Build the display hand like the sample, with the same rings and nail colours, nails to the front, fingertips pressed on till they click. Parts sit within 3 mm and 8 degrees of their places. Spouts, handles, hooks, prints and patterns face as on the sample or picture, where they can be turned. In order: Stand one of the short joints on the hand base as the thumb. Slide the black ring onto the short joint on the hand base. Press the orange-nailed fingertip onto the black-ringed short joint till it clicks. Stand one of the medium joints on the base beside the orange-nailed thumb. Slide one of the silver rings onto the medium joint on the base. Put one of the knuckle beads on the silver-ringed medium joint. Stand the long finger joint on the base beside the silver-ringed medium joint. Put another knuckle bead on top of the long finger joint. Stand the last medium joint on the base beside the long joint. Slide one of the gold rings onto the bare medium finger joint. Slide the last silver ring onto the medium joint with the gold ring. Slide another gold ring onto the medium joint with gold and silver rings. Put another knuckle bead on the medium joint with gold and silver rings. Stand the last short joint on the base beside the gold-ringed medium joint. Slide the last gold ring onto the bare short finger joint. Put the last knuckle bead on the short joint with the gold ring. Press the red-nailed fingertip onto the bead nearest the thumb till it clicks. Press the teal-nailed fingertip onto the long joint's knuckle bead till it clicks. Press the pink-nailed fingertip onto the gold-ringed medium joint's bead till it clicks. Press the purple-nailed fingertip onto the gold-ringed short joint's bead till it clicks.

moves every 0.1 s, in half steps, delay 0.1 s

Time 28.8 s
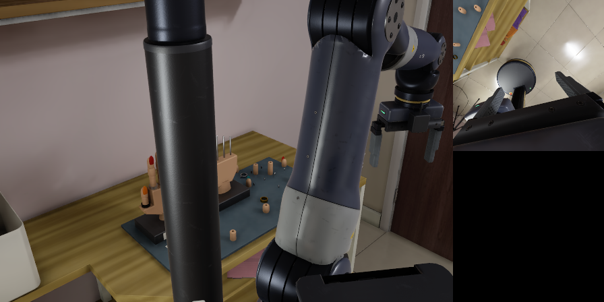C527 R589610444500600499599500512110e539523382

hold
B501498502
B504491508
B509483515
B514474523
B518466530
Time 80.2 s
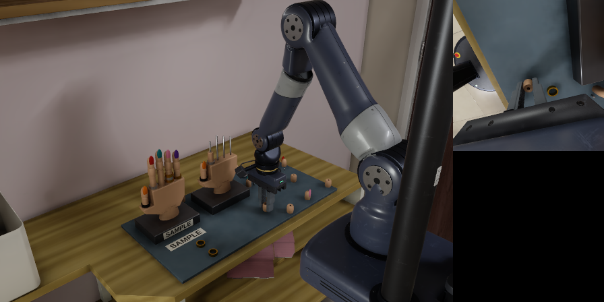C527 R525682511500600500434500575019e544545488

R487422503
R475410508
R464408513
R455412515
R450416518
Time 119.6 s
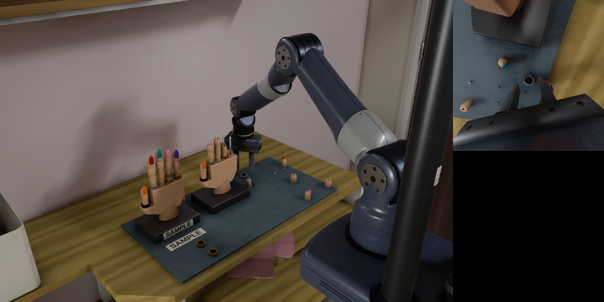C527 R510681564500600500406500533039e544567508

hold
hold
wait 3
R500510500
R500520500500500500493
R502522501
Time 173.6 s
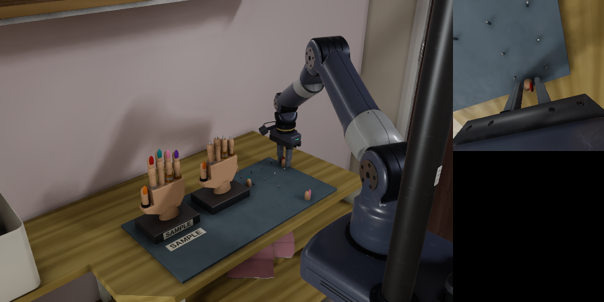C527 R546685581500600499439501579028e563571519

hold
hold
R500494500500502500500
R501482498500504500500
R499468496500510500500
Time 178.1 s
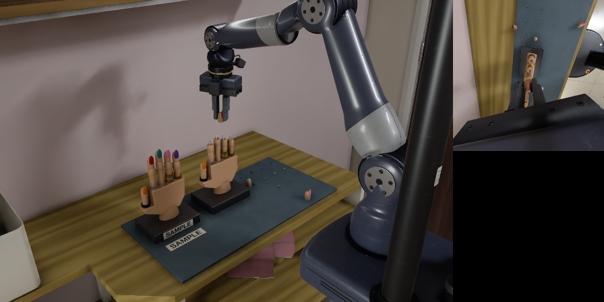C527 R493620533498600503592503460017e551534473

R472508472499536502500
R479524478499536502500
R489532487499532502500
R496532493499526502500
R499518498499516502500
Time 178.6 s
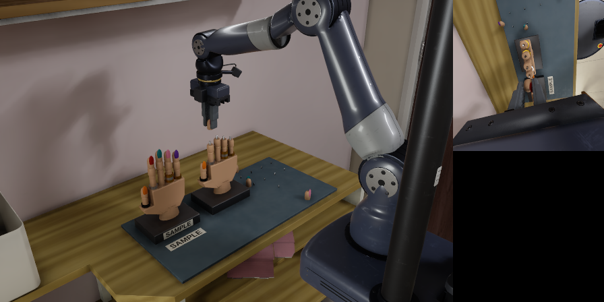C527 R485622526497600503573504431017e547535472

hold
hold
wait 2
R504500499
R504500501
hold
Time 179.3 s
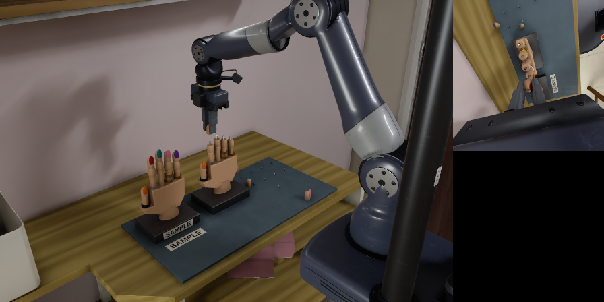C527 R485626525497600503566504425017e547535472

hold
hold
R502518499
R501534498500502500500
R501532498
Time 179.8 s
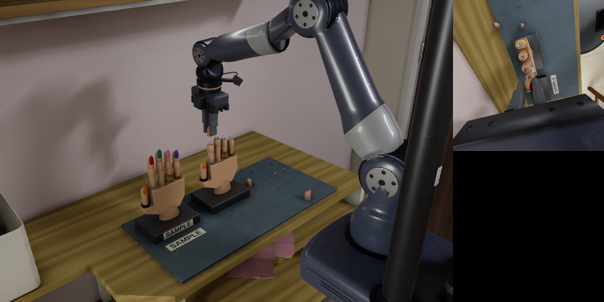C527 R485629525497600503565504425017e546536472

R502520499
R502516499
R502520501
R502524501
R504526501
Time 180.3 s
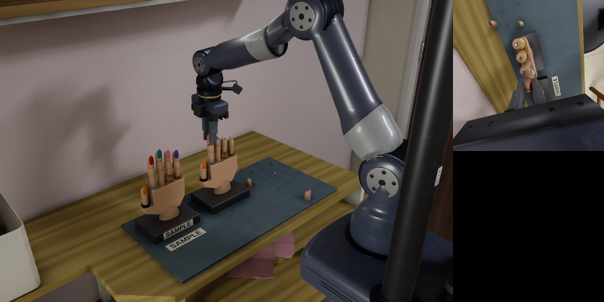C527 R484633525497600504565505424017e545537474

hold
hold
R504506499
R502498499
R502496499
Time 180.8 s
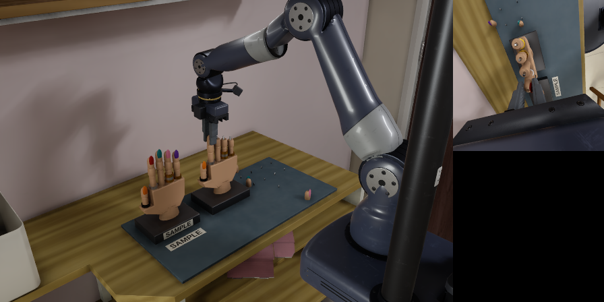C527 R484635525497600504565505424017e544537474

hold
hold
R504494499500500500510
hold
hold
hold
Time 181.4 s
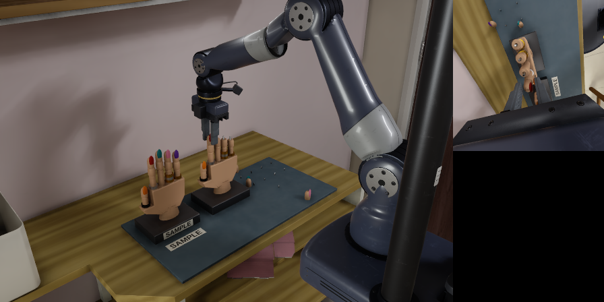C527 R485634525497600503565504424027e544537474

R502488501
R502470501
R516462510500502500507
R540466529500508500500
R564486548498514499500
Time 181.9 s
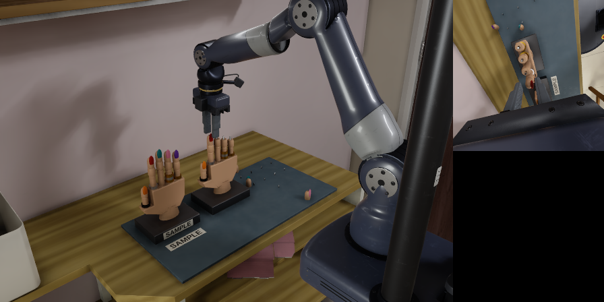C527 R486629526497600503565504424027e546536473

R576514557498520499500
R578542559498524499500
R570560555498526499500
R558576546498526499500
R545590532498526499500
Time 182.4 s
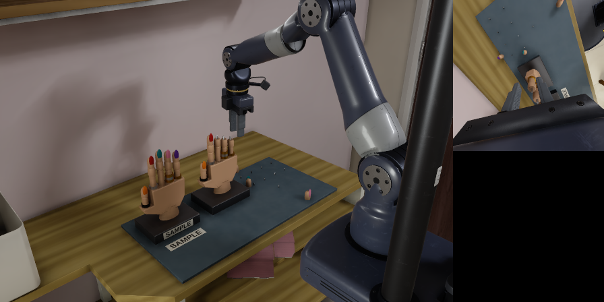C527 R504635541498600502549503413034e552537481

R535600524498526499500
R525604517501526498500
R516598510501524498500
R511590505500522500500
R506572502500518500500
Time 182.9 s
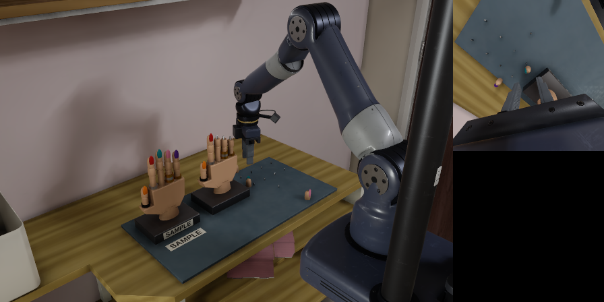C527 R513665547499600500524500403034e549547494

R502554501500514500500
R502532501500508500500
R502512499
hold
hold
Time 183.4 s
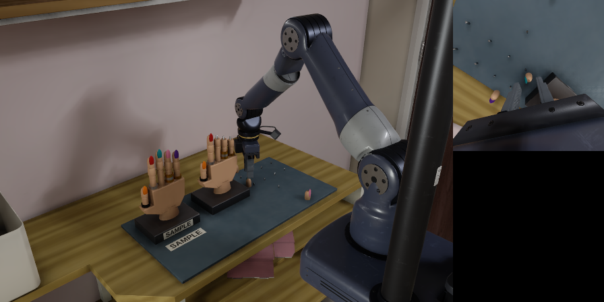C527 R513675548500600500515500401034e546554499

hold
hold
R500520500500502500500
R500542500500504500493
R500546500500506500500
R502536499500506500500
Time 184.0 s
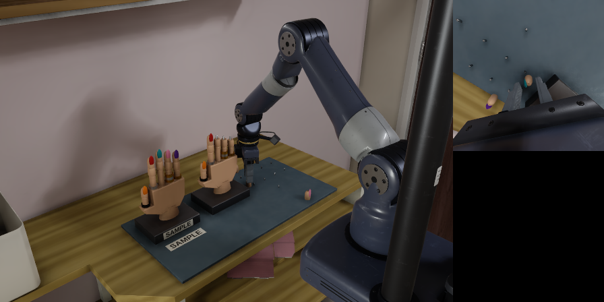C527 R513681548500600500513500401027e544557501

R502518499
hold
hold
R502500499500500500473
hold
hold
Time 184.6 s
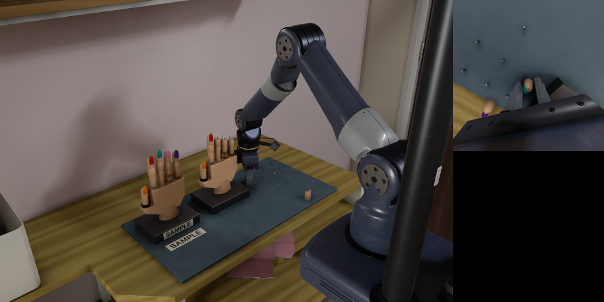C527 R513685548500600500511500401025e543560503

R500498500
hold
hold
R502488499
R502468499
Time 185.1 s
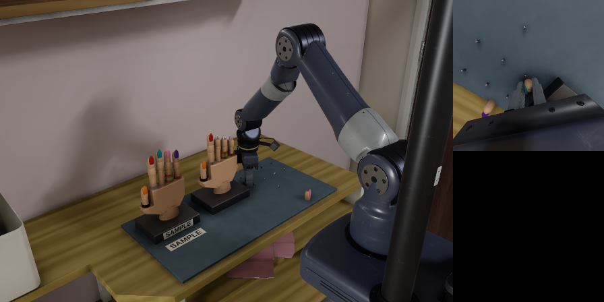C527 R513685548500600500511500401017e543560503

R501442498
R501416498
R499402496500498500500
R499400496500496500500
R499420496500486500500
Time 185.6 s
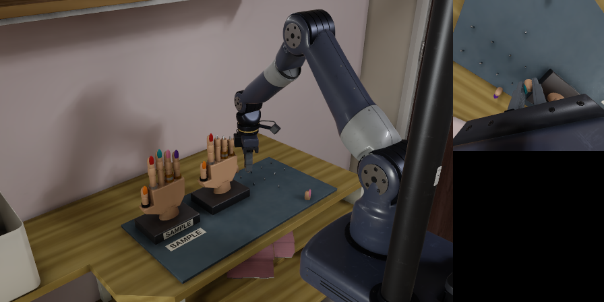C527 R513670548500600500511500401017e547550496

R499448498500472500500
R499470498500464500500
R501478498500464500500
R501478498500464500500
R501476498500462500500
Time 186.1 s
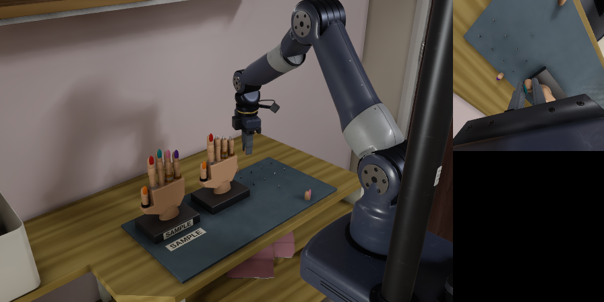C527 R512654547500600500536500407017e551544490

R499478498500462500500
R499478498500464500500
R499478498502464501500
R499476498502462501500
R499478496500462500500
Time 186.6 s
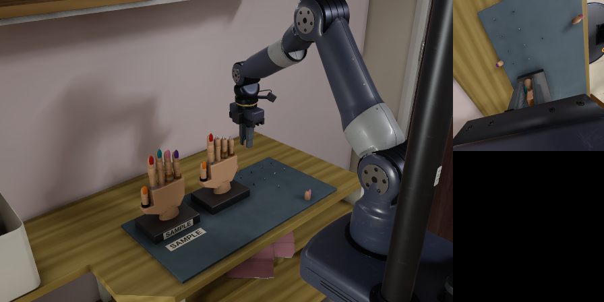C527 R512648547499600501566501425017e552542488

R499478496500464500500
R499478498500464500500
R497478495500462500500
R497478495500462500500
R497478495502464501500
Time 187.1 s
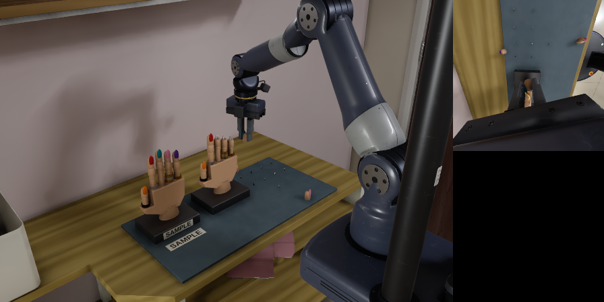C527 R511642546499600500588501453017e553540486

R495480495502464501500
R493480494500462500500
R493480494500464500500
R494480492500464500500
R494480490502462501500
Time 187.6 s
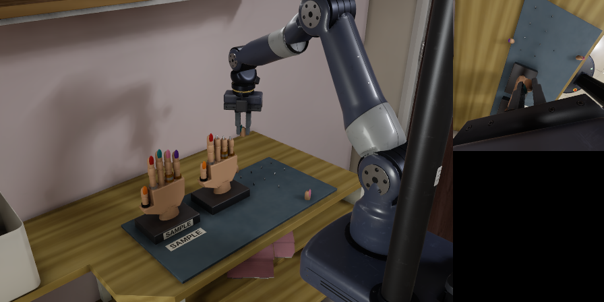C527 R509637545499600501599501484017e553538483

R492482492502462501500
R492482492500464500500
R492482492500464500500
R492480492502464499500
R492482492502464499500
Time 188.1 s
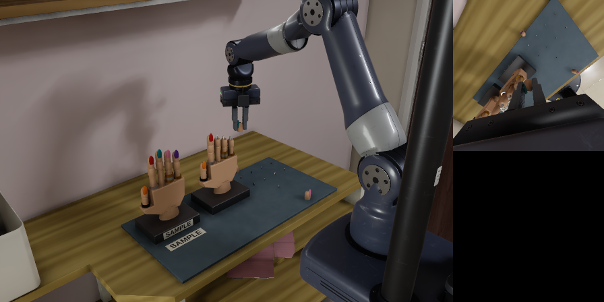C527 R506632543498600501597501523017e554536481

R492482492500464500500
R490482489500462500500
R490482489500462500500
R490482491502464501500
R492482492502464501500
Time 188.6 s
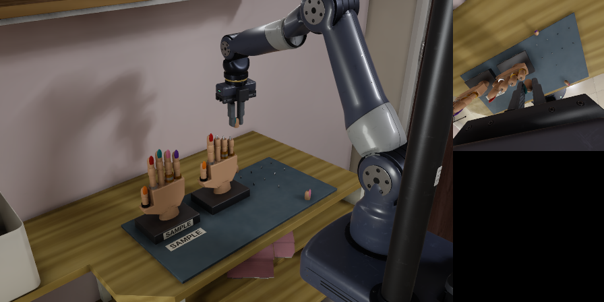C527 R503627540499600501583501555017e553535478

R492482490500462500500
R490484491500462500500
R490484491502464499500
R490484489502464499500
R490484489500464500500
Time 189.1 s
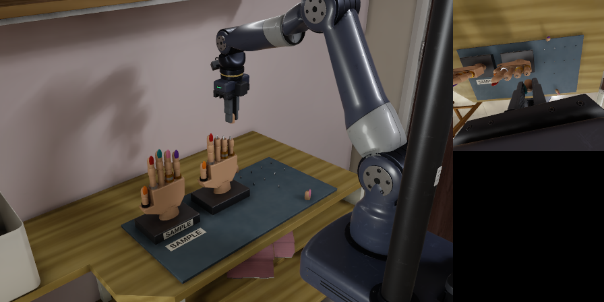C527 R500623538498600502559500581017e553534476

R490484491500464500500
R490484491502462501500
R490484489502462501500
R489484487502462499500
R488486489502464499500
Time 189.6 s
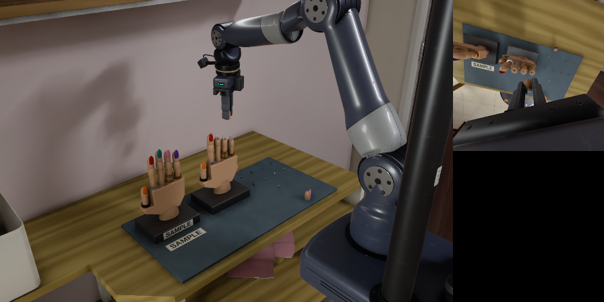C527 R497619535498600502527499596017e553533474

R488488489500464500500
R487490488500464500500
R485492486502464501500
R487496486502462499500
R488502489501462498500
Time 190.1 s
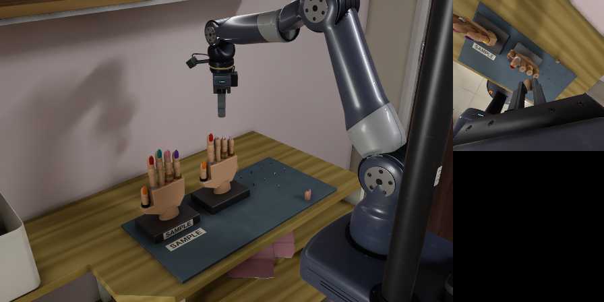C527 R493616533498600502495497600017e552533473

R488510489500464500500
R492516492502464501500
R495518495502464501500
R499518498502464499500
R501518498502464499500
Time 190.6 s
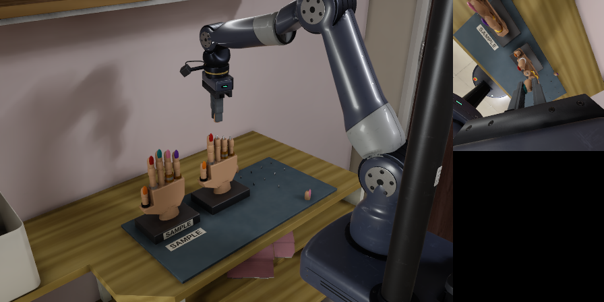C527 R490619530497600503457496590017e550534472

R501520498502462501500
R501516498500470500500
hold
R502500499
hold
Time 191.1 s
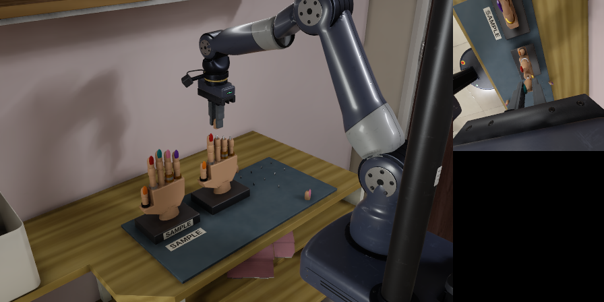C527 R489624529497600503435496576017e549535473

hold
R502516501500498500500
R502534501501496498500
R502532499
R502518499
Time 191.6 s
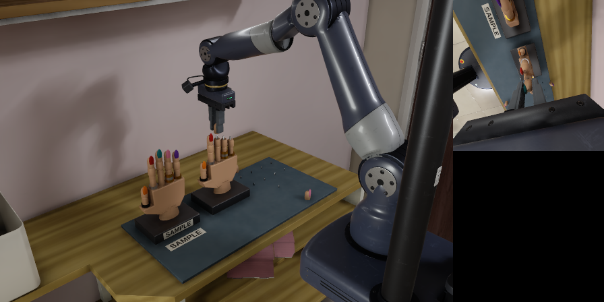C527 R489628529498600503434497575017e548536474

R502516499
R502520501
R502524501
R504524499
R502520499
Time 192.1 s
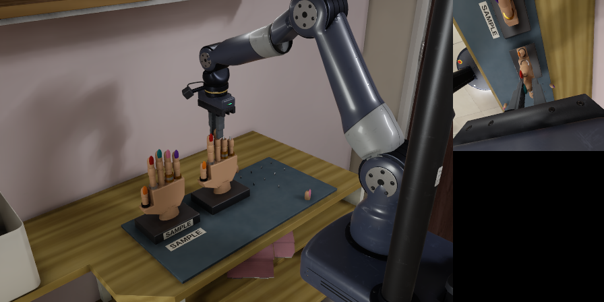C527 R489632529498600503433496574017e547536475

hold
hold
R504506499
R504498499
R502496499
hold
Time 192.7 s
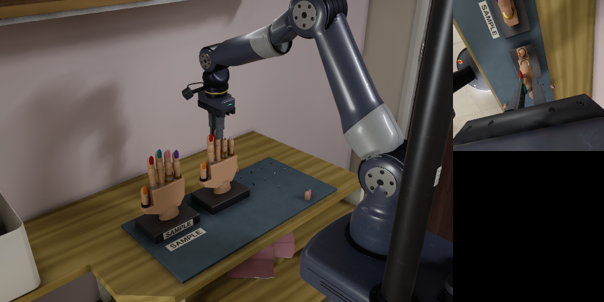C527 R489632529498600503433496574017e547537475

hold
R502496499500500500510
hold
hold
hold
R502490501
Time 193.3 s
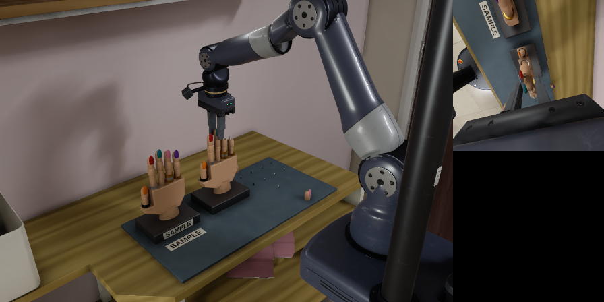C527 R489632529498600503433496575027e547537475

R502472501
R509450498500498500500
R517430498500494500500
R540446498500490500507
R569490497498488499500
